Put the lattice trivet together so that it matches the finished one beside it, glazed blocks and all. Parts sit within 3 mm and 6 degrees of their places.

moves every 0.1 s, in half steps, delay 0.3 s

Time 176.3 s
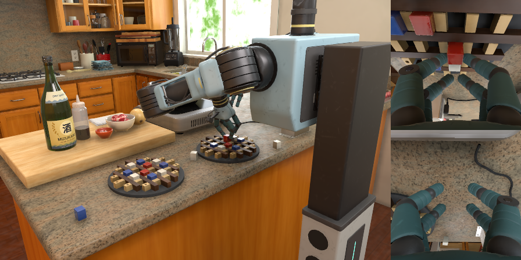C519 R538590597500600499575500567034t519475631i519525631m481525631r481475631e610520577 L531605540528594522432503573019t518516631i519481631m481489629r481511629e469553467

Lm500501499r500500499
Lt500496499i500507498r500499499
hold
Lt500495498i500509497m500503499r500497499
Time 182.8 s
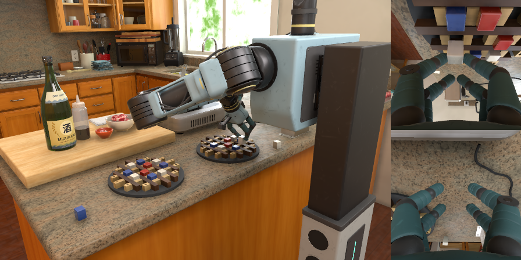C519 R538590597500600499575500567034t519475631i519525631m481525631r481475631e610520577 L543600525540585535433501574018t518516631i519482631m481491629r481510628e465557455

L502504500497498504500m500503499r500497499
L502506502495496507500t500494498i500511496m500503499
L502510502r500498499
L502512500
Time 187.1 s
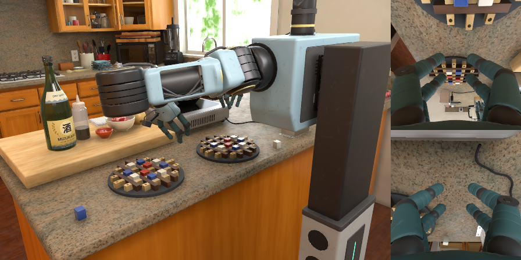C519 R537590596501600499575500567034t519475631i519525631m481525631r481475631e610520577 L480588489532590531432500573032t518524631i519476631m481476631r481524631e465531396

L398522382495500505500
L403526378
L407528375
L410530373495500503500
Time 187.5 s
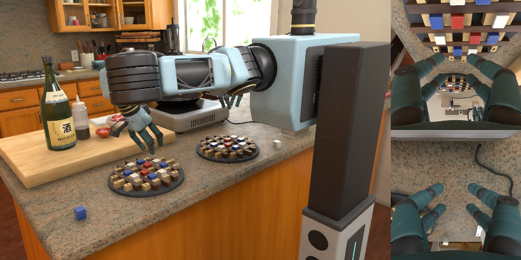C519 R537590596501600499575500567034t519475631i519525631m481525631r481475631e610520577 L460590471531590529432500573032t518524631i519476631m481476631r481524631e472524386

L410532373495500505500
L411532376
L413532378495500505500
L428536396
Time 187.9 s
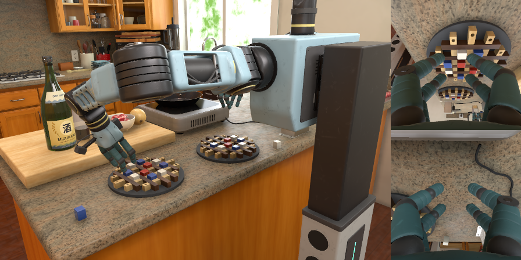C519 R537590596501600499575500567034t519475631i519525631m481525631r481475631e610520577 L443594450530591528432500573032t518524631i519476631m481476631r481524631e477521381

L447540423
L472530455
L489516478
hold
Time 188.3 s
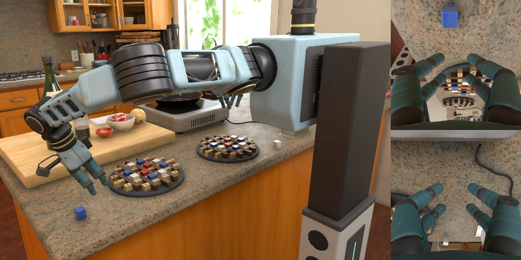C519 R537590596501600500575500567034t519475631i519525631m481525631r481475631e610520577 L428600430529592527432500573032t518524631i519476631m481476631r481524631e476522382

hold
hold
hold
hold
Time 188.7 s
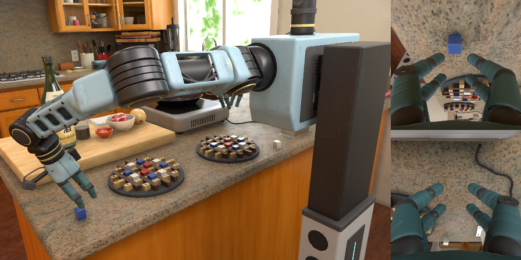C519 R537590596501600500575500567034t519475631i519525631m481525631r481475631e610520577 L424604424528592526432500574032t518524631i519476631m481476631r481524631e474524384

L504498501
hold
L504498501
hold
hold
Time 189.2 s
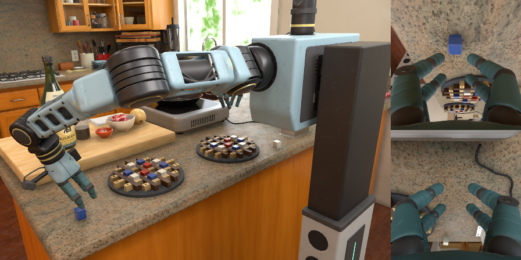C519 R537590596501600500575500567034t519475631i519525631m481525631r481475631e610520577 L424604424528593526432500574032t518524631i519476631m481476631r481524631e474523383

L506514501500502502500
L508526501500504502500
L508534501
L506530501500502500500
L504520501
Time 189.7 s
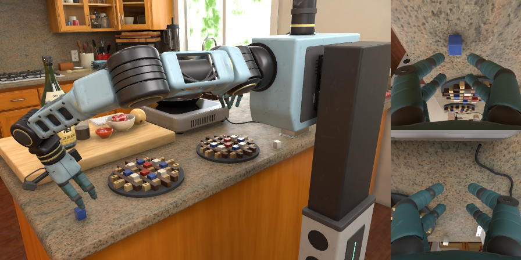C519 R537590596501600500575500567034t519475631i519525631m481525631r481475631e610520577 L424606424528593525433500574032t518524631i519476631m481476631r481524631e474524383

hold
hold
hold
hold
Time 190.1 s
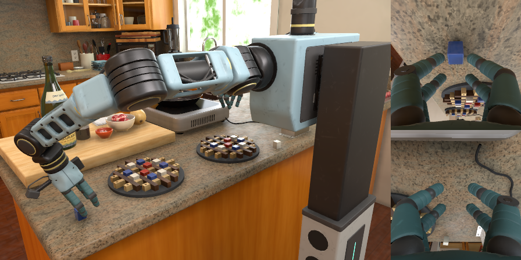C519 R537590596501600500575500567034t519475631i519525631m481525631r481475631e610520577 L425611425528593525434500575032t518524631i519476631m481476631r481524631e473525385

hold
Lt500495500i500505500m500505500r500496500
hold
Li500505500m500505500
Lt500495500i500505500m500505500r500496500
Li500504500r500496500
hold
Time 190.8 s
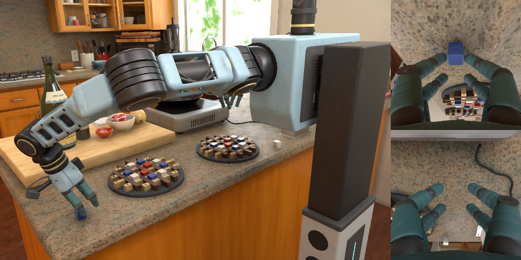C519 R537590596501600500575500567034t519475631i519525631m481525631r481475631e610520577 L425611424528593525434500575024t518520631i519479631m481480631r481521631e473525385

Lt500497499i500506498m500505498r500496499
Lt500492497i500515494m500513495r500489496
L502492498t500488495i500521491m500518492r500484493
L502482498t500489496i500518493m500513495r500488495
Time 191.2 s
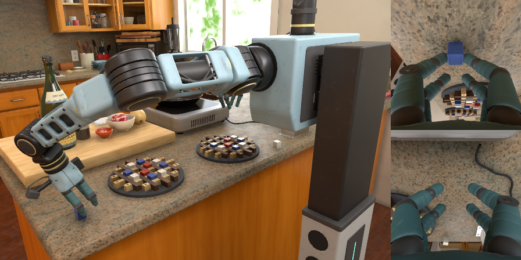C519 R537590596501600500575500567034t519475631i519525631m481525631r481475631e610520577 L425611424528593525434500575020t518517631i519481632m481484631r481517631e473525385

L511460510500504502500m500506498r500493498
L526436528500510502500t500491497i500515495m500502500r500497500e521488481
L550426556499520504500t500492498i500513496m500501500r500499500
L574438586499532508500t500493498i500512496m500499500r500501500
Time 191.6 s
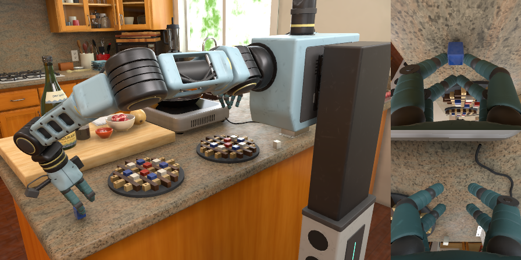C519 R537590596501600500575500567034t519475631i519525631m481525631r481475631e610520577 L425610424528593525434500575017t518516631i519483631m481495627r481508627e473525385

L593454609497540508500t500494498i500510496m500498500r500502500
L603464620497546508500t500495498i500508497m500497501r500503501
L607470625497548508500t500496499i500507498m500496502r500504502
L609472625499548506500r500503501
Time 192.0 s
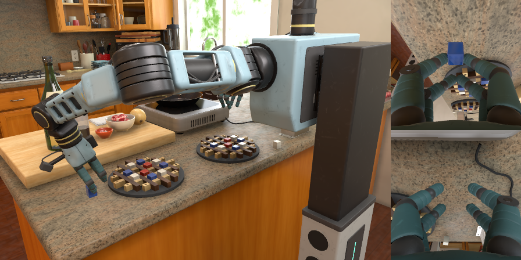C519 R537590596501600500575500567034t519475631i519525631m481525631r481475631e610520577 L433598435527594520444498583017t518516631i519483631m481494628r481509628e477522381

L609476625499548504500t500495498i500509497m500499500r500501500
L609478625499548504500
L609482625498548502500i500508498
L609486627498548502500i500510497m500501500r500498500e429558613
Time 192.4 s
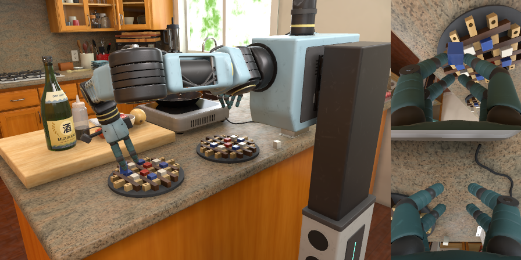C519 R537590596501600499575500567034t519475631i519525631m481525631r481475631e610520577 L451593456527596510470498595018t518517631i519482631m481491629r481512629e474523384

L609492627498548500500t500493498i500513496m500504499r500496499e435562638
L609496627498548500500t500492498i500514495m500505498r500495498e445556652
L609502625498546498500
L609506623498546498500t500493498i500512496m500501500r500499500
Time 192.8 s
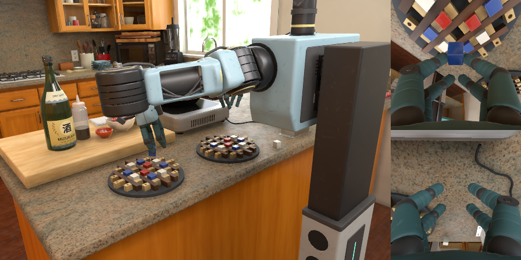C519 R537590596501600500575500567034t519475631i519525631m481525631r481475631e610520577 L470590478527596501498500600018t518517631i519482631m481491628r481511629e463532398

L607512623499546496500t500494498i500510497m500499501r500501501
L607516623499548496500t500495498i500508497m500497501r500503501
L607520623499548494500t500496499i500507498m500496501r500504501
L607522623499546492500t500497499i500506498m500496501r500505501
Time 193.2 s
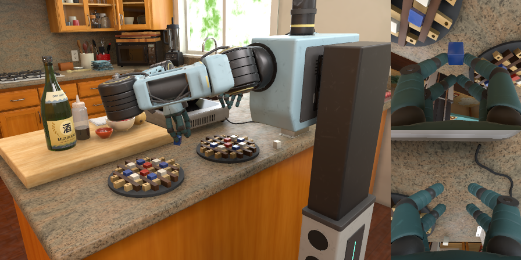C519 R537590597501600500575500567034t519475631i519525631m481525631r481475631e610520577 L488591499526596491527502596017t518517631i519483631m481494628r481509628e456542426

L607524623499546492500m500497501r500503501
L605526623499546492500t500495499i500507498m500499501r500501501
L595530609499540492500t500494498i500510497m500502499r500497499
L576536586499532492500t500493498m500504499r500496499
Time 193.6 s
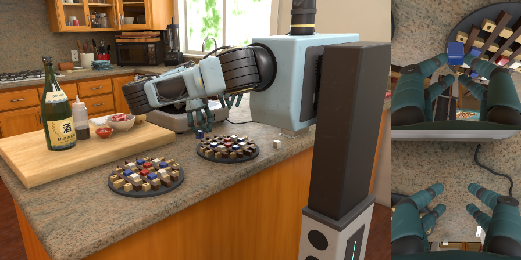C519 R538590597501600500575500567034t519475631i519525631m481525631r481475631e610520577 L507594521526595481553503585018t518517631i519482631m481490629r481512629e462547457

L550534556501520494500m500503499r500497499
L523522526503510496500t500495498i500509497m500501500r500499500
L505510507i500508498m500498501r500502501
Lt500496499i500506498m500497501r500503501
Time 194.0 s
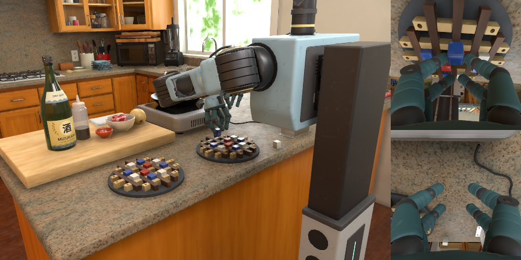C519 R538590597500600499575500567034t519475631i519525631m481525631r481475631e610520577 L523600539525593472572502570018t518517631i519483631m481492628r481511629e479548481

Lt500497499m500496501r500503501
L498500498502500500500
Li500507498m500499500
L499504496504500503500t500495498i500508497m500501499r500499499
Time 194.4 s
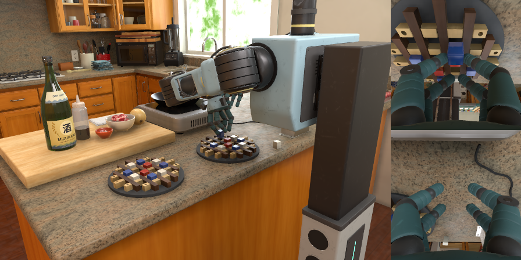C519 R538590597501600499575500567034t519475631i519525631m481525631r481475631e610520577 L525602541525593472574500568018t518517631i519482632m481491629r481512629e484549485

L499508494503500505500t500494498i500510497m500503499r500497499
L499512494i500510496m500504498
L499514494t500493498i500512496m500505499r500496499
L501514496m500504499r500497499
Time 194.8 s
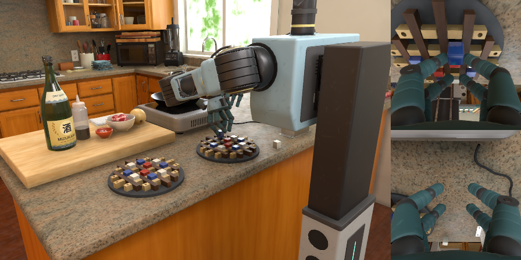C519 R538590597500600499575500567034t519475631i519525631m481525631r481475631e610520577 L524602541524593473574500567018t518517631i519483631m481489629r481513629e483549484

L501514496m500502500
L500512498i500510496m500499500r500500499
L498512498t500494499i500509497m500498501r500501500
L498510498t500495499i500508498m500497501r500503501
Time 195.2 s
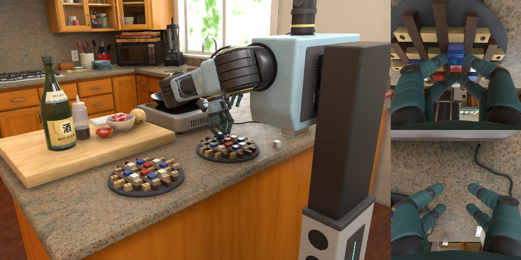C519 R538590597500600499575500567034t519475631i519525631m481525631r481475631e610520577 L524605541523594474574501567018t518517631i519483631m481494628r481509628e483550484

L501508496m500497501
Lt501496499i500506498m500497501r500503501
L501502496t501497499m500497501r500503501
L500498498i500505498m500497501r500503501
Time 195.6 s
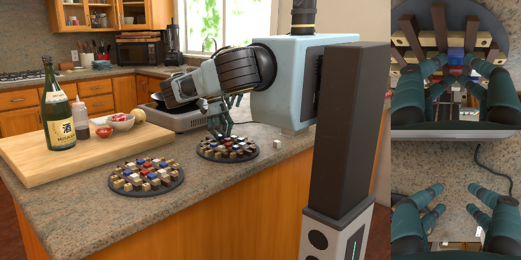C519 R538590597500600499575500567034t519475631i519525631m481525631r481475631e610520577 L524607541523594474574501567018t518517631i519483631m481492629r481510629e484550484

hold
Lt500497499
hold
hold
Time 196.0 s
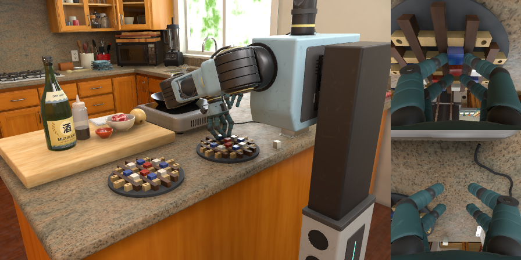C519 R538590597500600499575500567034t519475631i519525631m481525631r481475631e610520577 L524607541523594474574501567019t519517631i519482631m481489629r481513630e484550484

hold
L501498496t500498499i500503499
L501496496t500499500i500501500
L501494496t500502500i500498500m500498500r500502500
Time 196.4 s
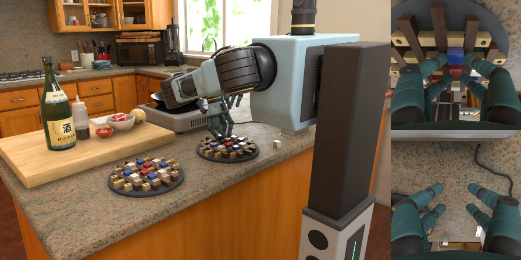C519 R538590597500600499575500567034t519475631i519525631m481525631r481475631e610520577 L524607541523594474574501567019t519517631i519482631m481488630r481514630e484550484

L499490496t500504500i500496500m500496500r500504500
L499478496t500507500i500493500m500491501r500507501
L503462496502498500500i500495500m500491501r500507501
L521444495502486502500t500503500i500498500m500492501r500506501
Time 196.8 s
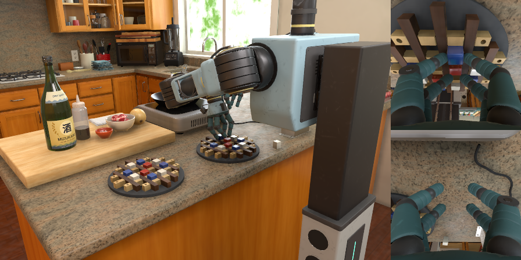C519 R538590597500600499575500567034t519475631i519525631m481525631r481475631e610520577 L524606541523594474574501567021t519518631i519480631m481487630r481515630e484550484

L546436491503472505500
L581456488503448505500
L608482484505430505500m500498500r500502500
L624504482506418503500
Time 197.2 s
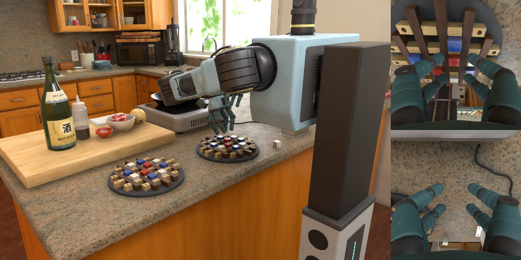C519 R538590597500600499575500567034t519475631i519525631m481525631r481475631e610520577 L526599541523594476571501571032t519524631i519476631m481479631r481522631e482548484

L630512483504414501500
L630516483503414496500
L632516483503414494500
L632516481501414490500
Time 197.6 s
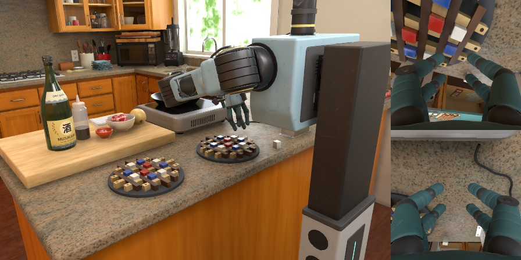C519 R538590597500600499575500567034t519475631i519525631m481525631r481475631e610520577 L545596539527596490537500593032t519524631i519476631m481476631r481524631e483549484

L628516483502416486500e553542512
L607524486502430486500
L581530488502448488500
L546524491501468492500
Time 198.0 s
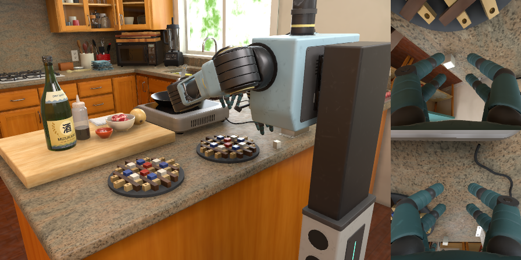C519 R538590597500600499575500567034t519475631i519525631m481525631r481475631e610520577 L567599537531595506486498599032t519524631i519476631m481476631r481524631e489554486

hold
L505504497
hold
hold
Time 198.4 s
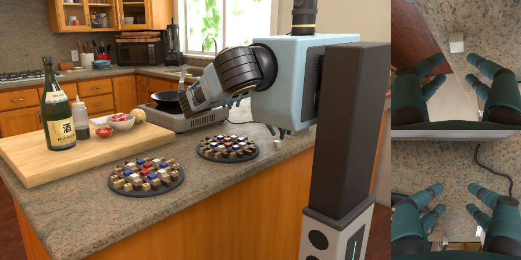C519 R538590597500600499575500567034t519475631i519525631m481525631r481475631e610520577 L581604535533593516457500590032t519524631i519476631m481476631r481524631e497560487

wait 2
L499498496
L497498495
hold
L499500496
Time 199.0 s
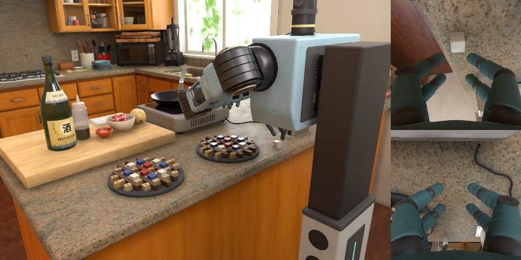C519 R538590597500600499575500567034t519475631i519525631m481525631r481475631e610520577 L581604536534593517456500590032t519524631i519476631m481476631r481524631e497561487

hold
hold
L500512500500494500500
L497526504500486500500
L497534504500486500500
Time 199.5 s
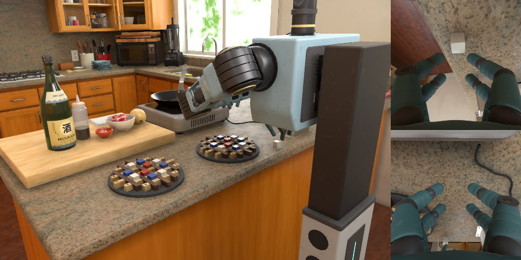C519 R538590597500600499575500567034t519475631i519525631m481525631r481475631e610520577 L581604535534593517456500590032t519524631i519476631m481476631r481524631e497561487

L498534500500490500500
L500522498
hold
hold
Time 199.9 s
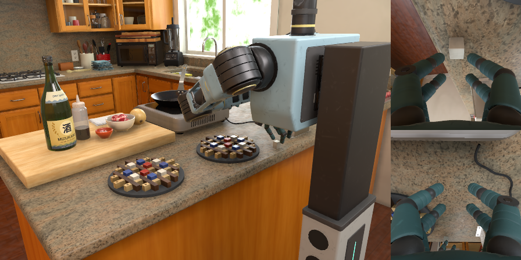C519 R538590597500600499575500567034t519475631i519525631m481525631r481475631e610520577 L580608536532593519450500587032t519524631i519476631m481476631r481524631e497562486

hold
Lt500495500i500506500m500504500r500495500
hold
Lt500495500i500506500m500504500
Lt500495500i500505500m500504500r500495500
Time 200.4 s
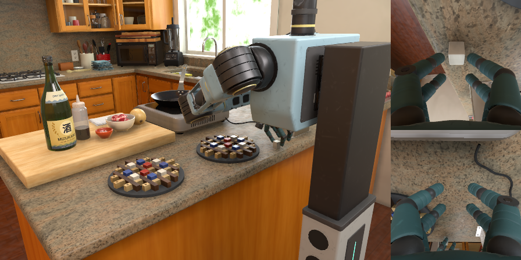C519 R538590597500600499575500567034t519475631i519525631m481525631r481475631e610520577 L580611536532593519449500586032t519524631i519476631m481476631r481524631e498563486

Lm500504500r500496500
Lt500499500i500503499m500501500r500499500
Lt500494497i500512495m500508497r500492497
Lt500489495i500519492m500515494r500485494
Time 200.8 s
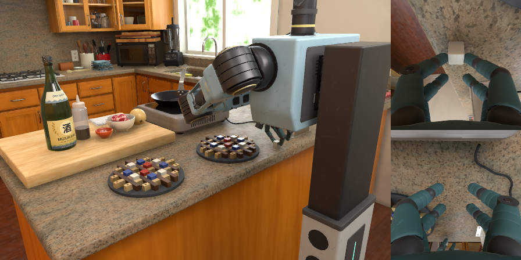C519 R538590597500600499575500567034t519475631i519525631m481525631r481475631e610520577 L580611536532593519449500586020t519518631i519482632m481481631r481518631e498563486

L498498498t500488495i500519492m500515494r500484493
L498488498t500487495i500519492m500512495r500488495
L496474497t500488496m500505498r500495498
L480444497500498500500t500489497i500518493m500504499r500496499
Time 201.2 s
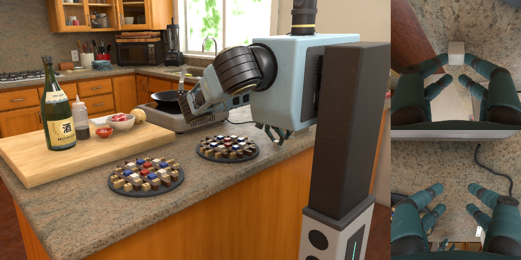C519 R538590597500600499575500567034t519475631i519525631m481525631r481475631e610520577 L580611536532593519449500586017t519517630i519484631m481490628r481509628e498563486

L458420500500496500500t500490497i500517494m500503499r500497499
L419410500500492500500i500516494m500502499r500498499
L384416503500490500500t500491497i500514495m500501500r500499500
L358432503500488500500t500493498i500512496m500499501r500501501
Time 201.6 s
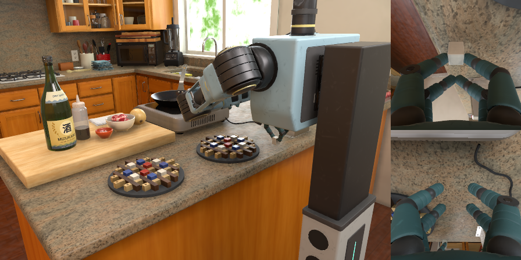C519 R538590597500600499575500567034t519475631i519525631m481525631r481475631e610520577 L579605536532593519449500586017t519517631i519483631m481493627r481506627e497562486

L346450503500486500500t500494498i500511496m500498501r500502501
L340474503500486500500i500510497m500497501r500503501
L340498505500484500500t500495498i500509497m500497501r500503501
L342524505500484502500m500497501r500503501
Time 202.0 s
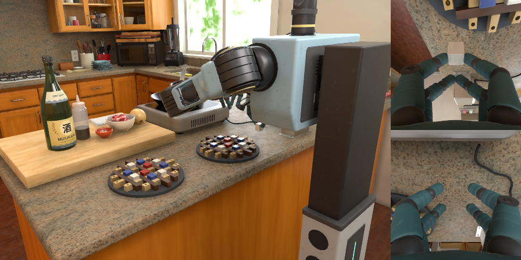C519 R538590597500600499575500567034t519475631i519525631m481525631r481475631e610520577 L559591537531593521444500583017t519517631i519483631m481492628r481507628e484556482

L350544504500486502500
L381562501500490502500t500493498i500511496m500501499r500499499
L417566500500492502500t500492498i500513496m500503499r500497499
L456550498i500514495m500504498r500496498
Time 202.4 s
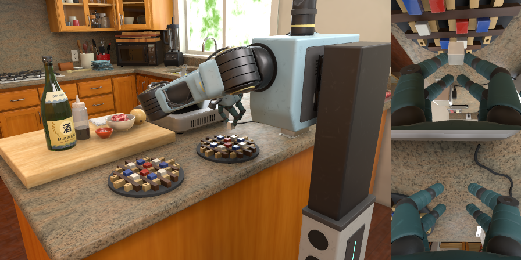C519 R538590597500600499575500567034t519475631i519525631m481525631r481475631e610520577 L531591539530592524436500577018t519517631i519483631m481489629r481510629e470555468

hold
Li500513495m500501499r500499499
Lt500493498i500511496m500499501r500501501
Lt500494498m500498501r500502501
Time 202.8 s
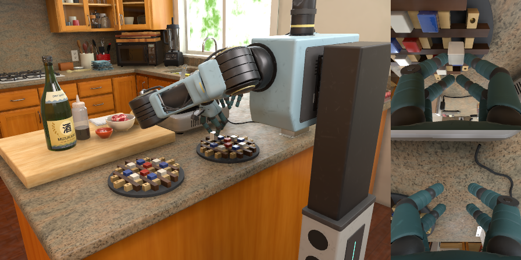C519 R537590597500600499575500567034t519475631i519525631m481525631r481475631e610520577 L517601539528593525433500575017t519517631i519483631m481492627r481508628e466557458

Li500510496m500497501r500503501
L504498503498500502500i500509497
L505500507495500503500t500495498m500498501r500502501
L505504507t500494498i500510496
L504508503t500493498i500511496m500502500r500498500
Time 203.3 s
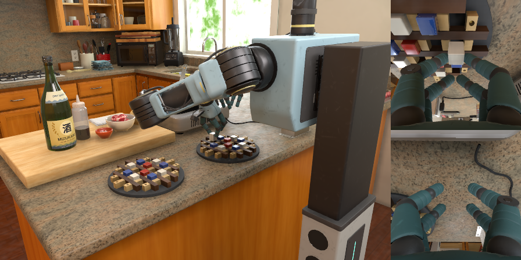C519 R538590597500600499575500567034t519475631i519525631m481525631r481475631e610520577 L517602539528593525433500574018t519517631i519483631m481490628r481509628e466557458

L502512498t500492498i500513496m500503499r500497499
L501512496
L501514496i500512496m500501499r500499499
L500514498t500494498i500510496m500499500r500501500
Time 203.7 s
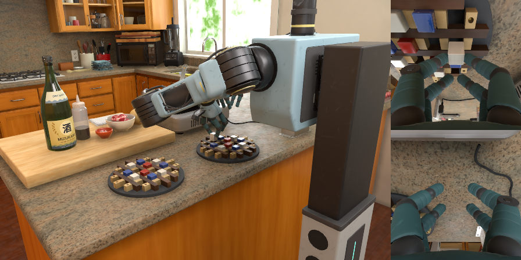C519 R538590597500600499575500567034t519475631i519525631m481525631r481475631e610520577 L518603541526594523433500574018t519517631i519483631m481490629r481510629e467557460

L500514498t500495498i500508497m500497501r500503501
L500512498t500496499m500496502r500504502
L500510498i500507498m500496502
L500508498t500495498i500509497m500499500r500501500
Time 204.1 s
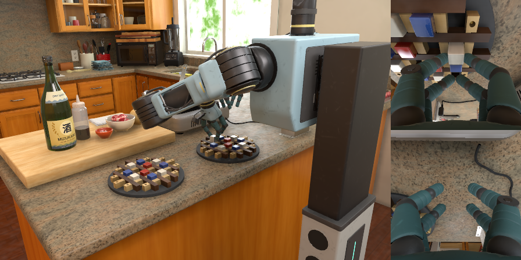C519 R538590597500600499575500567034t519475631i519525631m481525631r481475631e610520577 L518605541526594523433500574018t519517631i519483631m481491628r481508628e468558460

hold
hold
Lt500493498i500511496m500502499r500498499
Lt500490497i500514495m500506498r500494498
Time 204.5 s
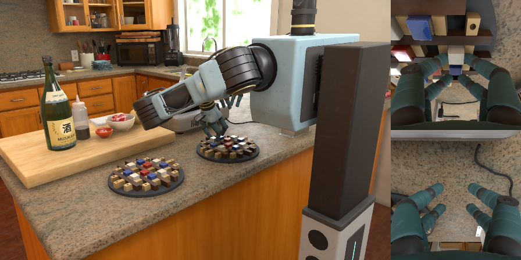C519 R538590597500600499575500567034t519475631i519525631m481525631r481475631e610520577 L518607541526594523433500574018t519517631i519483631m481488629r481511629e468559460

Lt500492498i500512496m500505498r500495498
L500500498t500498499i500504499m500501500r500499500
L500498498t500502500i500499500m500495501r500505501
L500496498t500504500i500497500m500493502r500507502
L500492498t500505500i500494500m500492501r500509501
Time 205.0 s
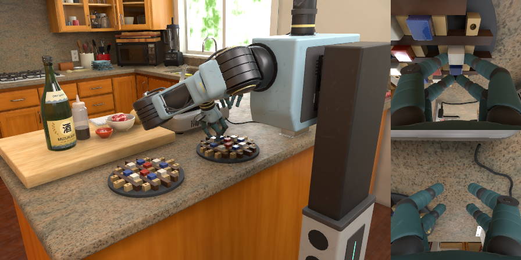C519 R538590597500600499575500567034t519475631i519525631m481525631r481475631e610520577 L518607541526594523433500574017t519517631i519483631m481492627r481507627e468559460

L501478496t500517499i500481499m500480502r500521502
L499460496t500522500i500476500m500472502r500529502
L491434491m500475502r500525502
L482416485
